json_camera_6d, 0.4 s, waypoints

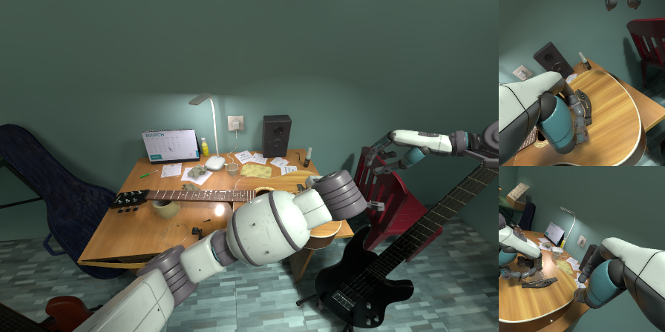R 395 -2 572, -39 60 70, -61 -74 29, 4, tips 21 40 154, 24 76 155, 8 55 93. L 210 136 613, 0 71 70, -5 70 -71, 0, tips 24 -45 133, 28 -66 136, 9 -55 81. Base. Head -6 40. Camera 636, 0 -76 -64
{"right": {"position": [0.395, -0.002, 0.572], "rotation": [-0.692, 0.307, -0.653, -0.606, -0.739, 0.294], "gripper": 0.004, "thumb": [0.021, 0.040, 0.154], "index": [0.024, 0.076, 0.155], "middle": [0.008, 0.055, 0.093]}, "left": {"position": [0.210, 0.136, 0.613], "rotation": [0.999, 0.032, -0.038, -0.050, 0.704, -0.708], "gripper": 0.000, "thumb": [0.024, -0.045, 0.133], "index": [0.028, -0.066, 0.136], "middle": [0.009, -0.055, 0.081]}, "base": [0.000, 0.000, 0.000], "head": [-0.100, 0.700]}

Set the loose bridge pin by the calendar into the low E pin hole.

{"right": {"position": [0.395, -0.002, 0.572], "rotation": [-0.692, 0.307, -0.653, -0.605, -0.740, 0.293], "gripper": 0.005, "thumb": [0.021, 0.040, 0.154], "index": [0.024, 0.076, 0.155], "middle": [0.008, 0.055, 0.092]}, "left": {"position": [0.277, 0.136, 0.639], "rotation": [0.998, 0.034, -0.050, -0.060, 0.709, -0.703], "gripper": 0.000, "thumb": [0.024, -0.048, 0.132], "index": [0.028, -0.062, 0.134], "middle": [0.009, -0.055, 0.082]}, "base": [0.000, 0.000, 0.000], "head": [-0.113, 0.700]}
